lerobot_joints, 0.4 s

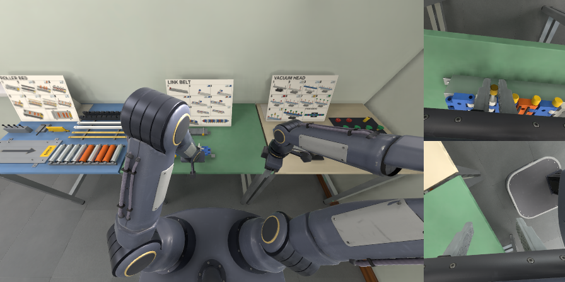R joints 25 5 30 127 -28 54 -46, 321 -233 191, 0 0 -100, -93 37 0, 67. L joints -50 49 -36 123 -12 3 37, 426 90 62, 35 1 -94, -2 100 0, 12. Torso joints 584. Base. Head 0 53. Camera 46 -1 740, 60 0 -80, 0 -100 0
{"right_j1.pos": 25.4, "right_j2.pos": 5.0, "right_j3.pos": 30.3, "right_j4.pos": 126.8, "right_j5.pos": -28.4, "right_j6.pos": 54.5, "right_j7.pos": -45.7, "right_grip.pos": 61, "left_j1.pos": -49.5, "left_j2.pos": 49.3, "left_j3.pos": -35.7, "left_j4.pos": 123.4, "left_j5.pos": -12.2, "left_j6.pos": 3.0, "left_j7.pos": 36.5, "left_grip.pos": 11, "t1.pos": 584.5, "forward.pos": 0.0, "left.pos": 0.0, "turn_left.pos": 0.0, "pan.pos": 0.0, "tilt.pos": 53.0}

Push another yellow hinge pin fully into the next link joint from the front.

{"right_j1.pos": 25.4, "right_j2.pos": 5.0, "right_j3.pos": 30.3, "right_j4.pos": 126.8, "right_j5.pos": -28.4, "right_j6.pos": 54.5, "right_j7.pos": -45.6, "right_grip.pos": 61, "left_j1.pos": -48.1, "left_j2.pos": 49.4, "left_j3.pos": -35.1, "left_j4.pos": 121.5, "left_j5.pos": -12.4, "left_j6.pos": 4.1, "left_j7.pos": 35.9, "left_grip.pos": 0, "t1.pos": 584.5, "forward.pos": 0.0, "left.pos": 0.0, "turn_left.pos": 0.0, "pan.pos": 0.2, "tilt.pos": 52.9}
